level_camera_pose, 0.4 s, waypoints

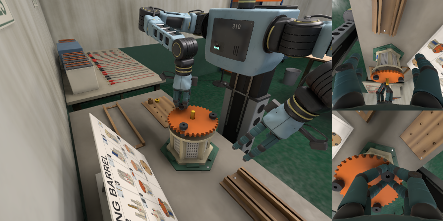R 61 349 589, 0 100 0, 27 0 96, 0, tips 19 -6 129, 19 6 129, -19 7 129, -19 -7 129. L 244 323 350, -27 91 32, -76 0 -65, 112, tips 19 66 131, 19 -66 131, -19 -66 131, -19 66 131. Base. Camera 538, 0 54 84, 100 1 0
R515587397500600500527500596000t500500500i500500500m500500500r500500500 L561581337473591532424500435112t500500500i500500500m500500500r500500500 B500500500

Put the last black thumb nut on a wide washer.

R515588398500600501599499517000t500502499i500496498m500495498r500504498 L561581338t500499500
